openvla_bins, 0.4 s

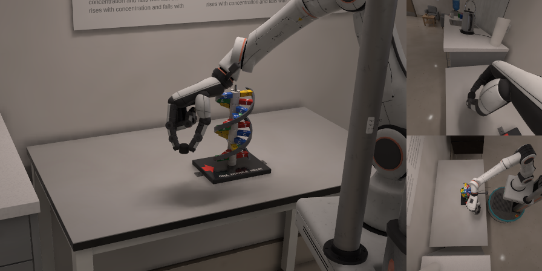R -53 22 1569, -12 99 -3, -99 -11 11, 9, tips 21 43 176, 23 84 178, 9 63 89, -14 60 80, -31 59 73. Camera 794, 3 -92 -38

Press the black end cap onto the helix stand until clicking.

166 63 150 128 128 128 0 128 128 128 128 128 128 128 128 128 128 128 128 128 128 128
